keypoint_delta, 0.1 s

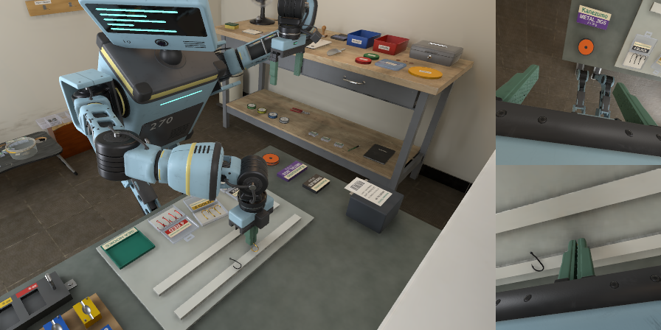R 22 654 598, 1 100 0, 70 -1 71, 1. L 129 370 1025, 0 100 0, -69 0 -72, 110. Base. Camera 687, 1 57 82, 100 -2 0

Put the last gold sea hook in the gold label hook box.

R493488505501501505499501494 L499500500 B500500500
